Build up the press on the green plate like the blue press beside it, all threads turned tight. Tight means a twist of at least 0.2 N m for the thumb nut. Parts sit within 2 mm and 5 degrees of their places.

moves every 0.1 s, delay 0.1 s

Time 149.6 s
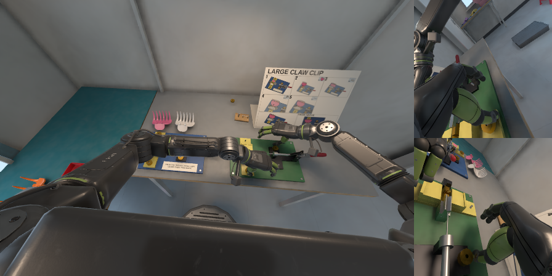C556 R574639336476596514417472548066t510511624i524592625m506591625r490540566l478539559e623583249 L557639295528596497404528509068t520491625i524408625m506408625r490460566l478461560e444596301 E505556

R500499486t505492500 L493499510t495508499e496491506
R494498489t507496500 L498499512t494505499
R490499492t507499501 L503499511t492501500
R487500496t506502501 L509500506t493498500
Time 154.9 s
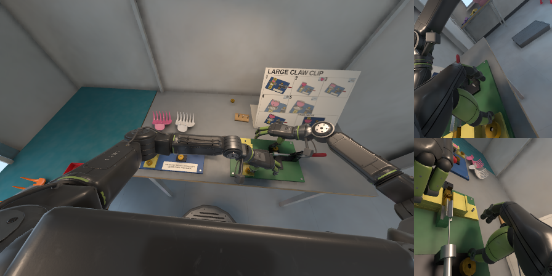C556 R571640337476596513417472549066t517511625i524592625m506591625r490540566l478539559e623584250 L560640296528596498404528509065t513488625i524408625m506408625r490460566l478461560e448594303 E505556

R514499493t495490499 L485500498t505510500
R511499489t498488499 L485499503t502512499
R505499486t502488499 L488499508t498512499
R500499486t505491499 L493498510t495509499
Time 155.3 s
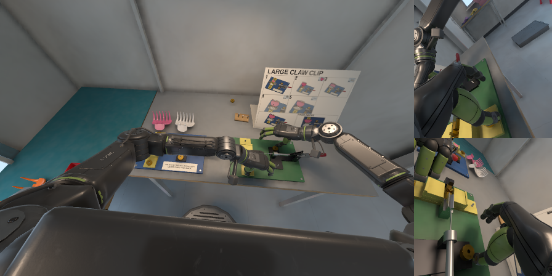C556 R576640334476596514417472548074t507503624i524592625m506591625r490540566l478539559e624582248 L554640296528596497404528508073t522496625i524408625m506408625r490460566l478461560e442594302 E505556

R494499489t507496500 L499499511t493506499
R490499491t507499501 L504499510t493502500
R488500496t506502501 L509500507t494499500
R486500501t505504501 L512500503t495495501
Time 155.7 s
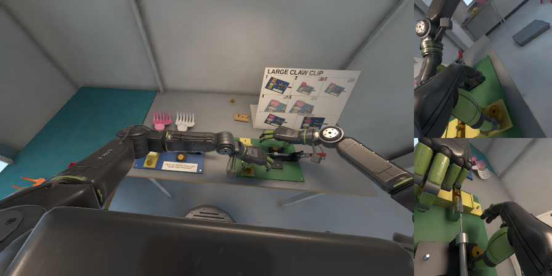C556 R574640330476596513417473548082t514494623i524592625m506591625r490540566l478539559e625581245 L554640301527596497404528508083t516506623i524408625m506408625r490460566l478461560e442592304 E505556

R487500506t502507501 L513500498t497493501
R490499509t499508501 L513500494t500491501
R495499511t497509501 L510500489t503489501
R500500512t495506500e496502511 L506500486t506489501
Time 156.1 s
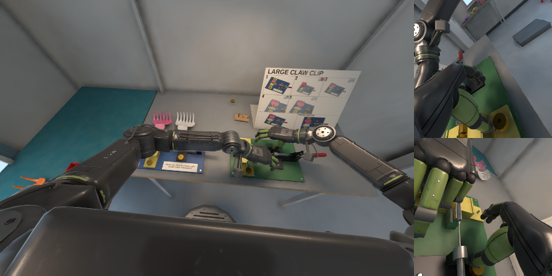C556 R570640332476596513417473548078t521498624i524592625m506591625r490540566l478539559e624583247 L559640302527596498404527509082t508505623i524408625m506408625r490460566l478461560e448592304 E505556

R505499511t492506500 L500500485t508494501e500503498
R509498509t489503500 L494500485t510498501
R513498504t489498500 L489500489t509503501
R514499499t491494499 L486500493t507506500
